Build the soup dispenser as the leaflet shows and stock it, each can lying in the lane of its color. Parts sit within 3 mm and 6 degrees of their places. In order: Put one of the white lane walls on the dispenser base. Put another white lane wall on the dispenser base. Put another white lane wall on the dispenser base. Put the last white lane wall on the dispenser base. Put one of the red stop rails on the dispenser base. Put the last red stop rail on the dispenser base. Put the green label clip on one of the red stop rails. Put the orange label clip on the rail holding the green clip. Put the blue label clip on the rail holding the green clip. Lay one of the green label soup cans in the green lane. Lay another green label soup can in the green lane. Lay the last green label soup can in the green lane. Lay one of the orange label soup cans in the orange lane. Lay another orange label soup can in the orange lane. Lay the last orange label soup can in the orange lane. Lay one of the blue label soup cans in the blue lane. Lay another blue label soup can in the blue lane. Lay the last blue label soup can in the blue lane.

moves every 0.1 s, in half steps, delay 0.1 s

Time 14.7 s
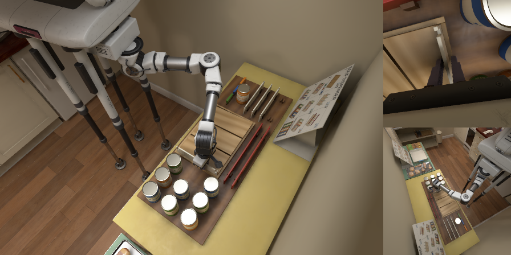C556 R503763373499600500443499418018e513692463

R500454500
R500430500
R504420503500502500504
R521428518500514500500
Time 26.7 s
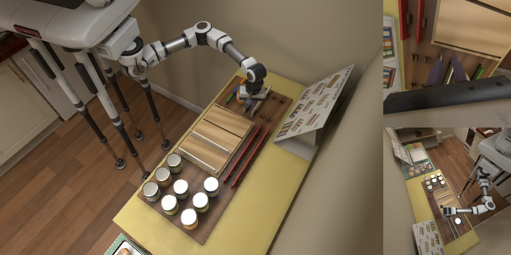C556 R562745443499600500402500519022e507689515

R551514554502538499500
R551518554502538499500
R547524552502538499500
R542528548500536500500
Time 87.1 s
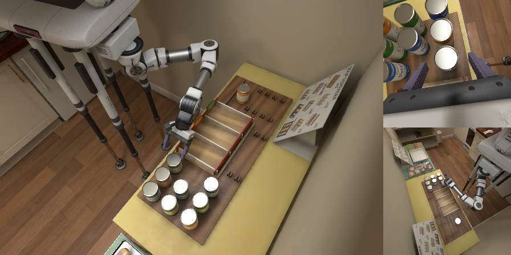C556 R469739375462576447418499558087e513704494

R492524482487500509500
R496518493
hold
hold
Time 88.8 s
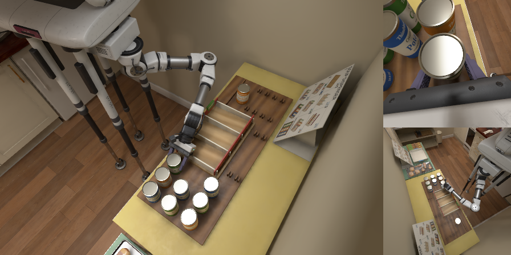C556 R469761373459570442418500557065e510719496

R498500501500500500490
R500500500500500500500
hold
hold
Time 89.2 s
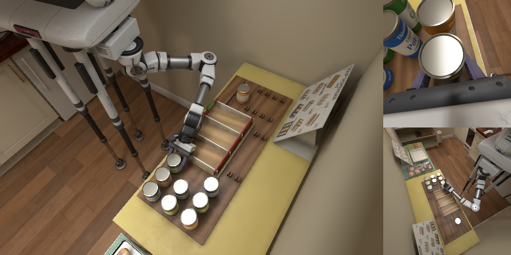C556 R469761373459571442418500557065e511719496

hold
R498480501
R498456501
R500430500
R503416501
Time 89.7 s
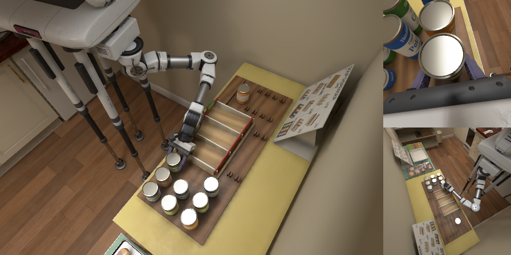C556 R468755373460571442418500557065e511715496

R503412501502500499500e509458495
R505418504505500497500
R520442523515500490500
R538466543524500482500
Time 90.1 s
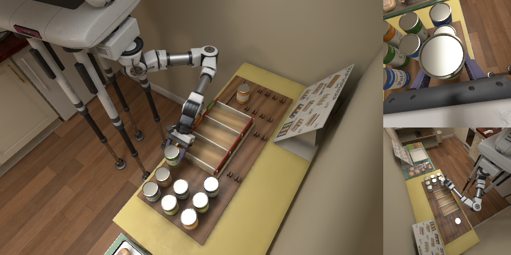C556 R469738374461573444418500557065e513704495

R549484555530500479500
R553492560530500479500
R554498561531500478500
R555500563531500478500
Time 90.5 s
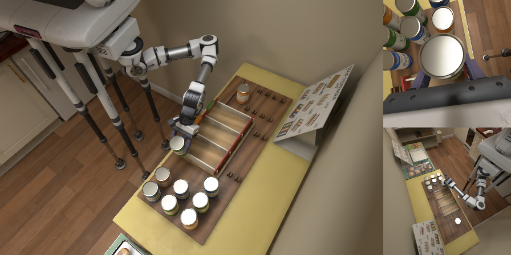C556 R479735386473588461418500557065e512690498

R555502563531500478500
R555504563531500478500
R554504564533500477500
R555504566533500477500
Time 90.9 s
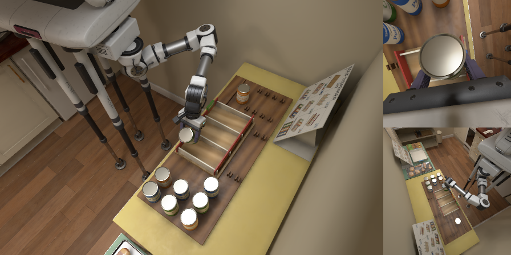C556 R490735399488598482418500558065e510678499

R556504565532500475500
R555506563530500476500
R554506564531500478500
R555506566531500478500e494484494
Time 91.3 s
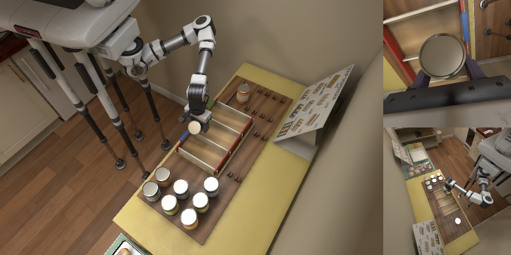C556 R501737412504600505418501558065e507669499

R555506563533500477500e503502496
R554508561533500477500e502498495
R553508562533500477500
R553508562530498476500
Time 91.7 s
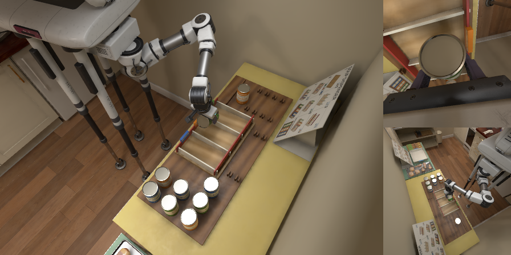C556 R512738425520594527418501558065e507667498

R553510562530500476500
R552512561531500478500
R548518558531500478500
R542524552530500479500
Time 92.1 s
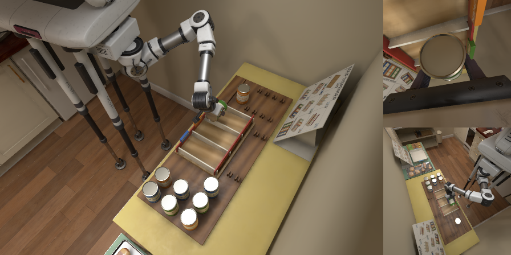C556 R523741437534582547418501557065e506664496

R529530536524500485500
R514532517513500491500
R504522507
R501508502502500499500
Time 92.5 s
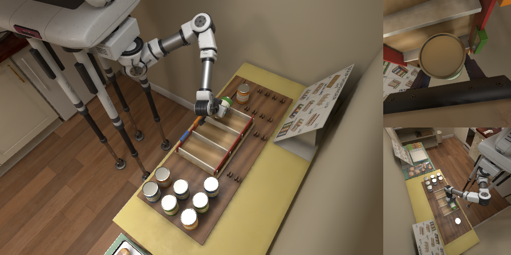C556 R528747444541571557418501557065e508666492

R500500500
hold
hold
hold
R499504498
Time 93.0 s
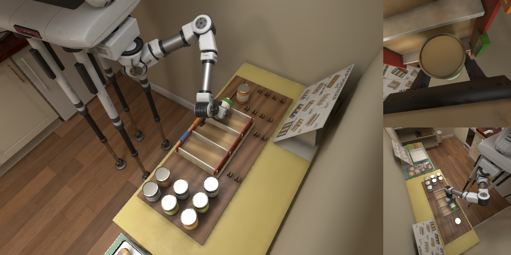C556 R528747444541571558418501557065e508666492

R499510498502502499500
R499522498
R499532498
R499536498
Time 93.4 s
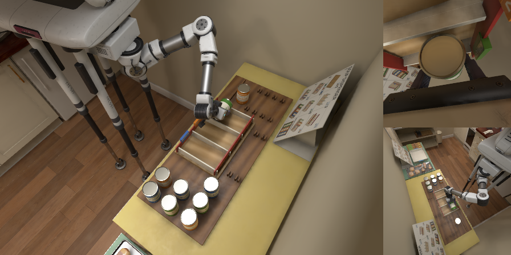C556 R528751444542570558418501558065e509669490

R500536500
R498528501
R498518501
hold
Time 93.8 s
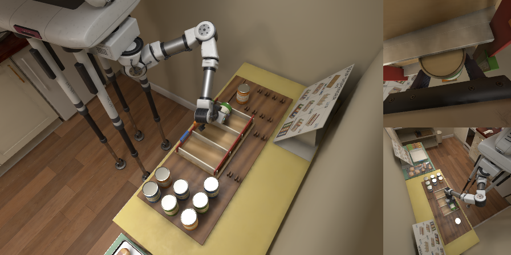C556 R528758444542570558418501558065e510673489

R500500500
hold
hold
R500502500500500500510
R500502500500500500504
